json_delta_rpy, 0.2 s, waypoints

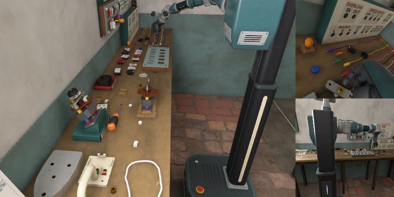R 468 -730 916, 12 8 -99, 54 -84 0, 25, tips 15 19 124, 15 75 126, 7 43 74, -10 40 66, -22 39 59. Base. Camera 345 994 1375, 9 -86 -51, -99 -10 0

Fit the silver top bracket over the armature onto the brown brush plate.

{"arm": {"position": {"x": -0.1, "y": 14.2, "z": 10.4}, "rotation": {"roll": -0.8, "pitch": 0.0, "yaw": 0.0}, "thumb": {"thumb_x": 0.7, "thumb_y": -0.2, "thumb_z": -0.1}, "middle": {"middle_x": 0.0, "middle_y": 0.0, "middle_z": -0.2}, "ring": {"ring_x": 0.0, "ring_y": 0.1, "ring_z": -0.4}, "little": {"little_x": 0.4, "little_y": 0.5, "little_z": -0.3}}, "base": {"forward": -0.2, "left": -23.7, "turn_left": -0.1}}
